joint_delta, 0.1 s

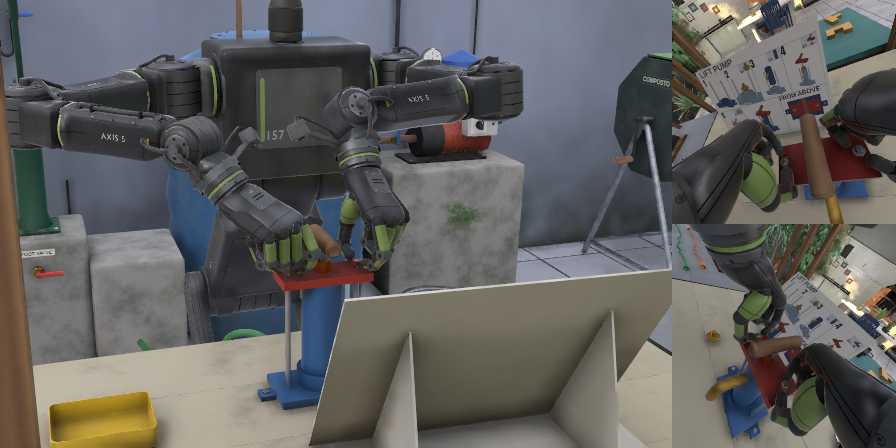R joints 92 56 -93 102 91 -44 11, 531 -166 180, 1 19 -98, 79 60 12, 10, tips 17 29 106, 18 63 108, 6 45 63, -10 42 56, -22 42 51. L joints 95 8 -93 88 61 -83 102, 533 -65 182, -2 -20 -98, -96 -27 7, 10, tips 18 -28 107, 18 -63 107, 7 -44 65, -10 -41 58, -22 -41 52. Torso joints 404. Base. Camera 1591 -519 612, -89 35 -30, 36 93 1

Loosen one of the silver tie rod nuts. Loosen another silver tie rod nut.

R511495494554327448795502t501498500i500500500m500500501r499500501l501500500 L481577507556480659285499t500500500i500499500m500501507r500501505l501502503 B500500500
